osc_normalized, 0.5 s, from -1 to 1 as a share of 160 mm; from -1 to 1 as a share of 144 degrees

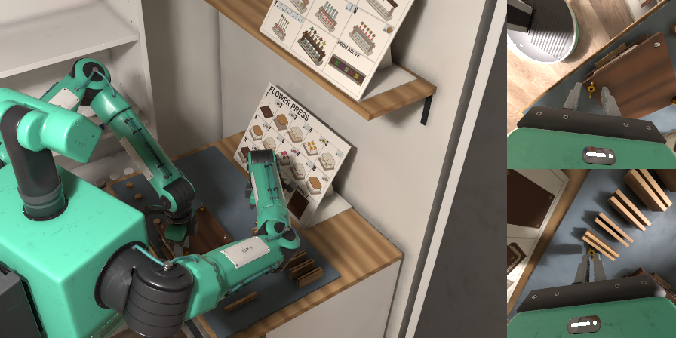R 719 -18 57, 0 0 -100, -89 -45 0, 9. L 451 60 88, 0 1 -100, 92 38 0, 39. Base. Camera -385 -789 1366, 62 45 -64, 59 -81 0

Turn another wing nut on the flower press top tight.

[0.000, 0.000, 0.000, 0.000, 0.000, 0.000, 0.83, 0.005, -0.007, -0.010, -0.001, -0.003, 0.379, 0.29, 0.000, 0.000, 0.000]
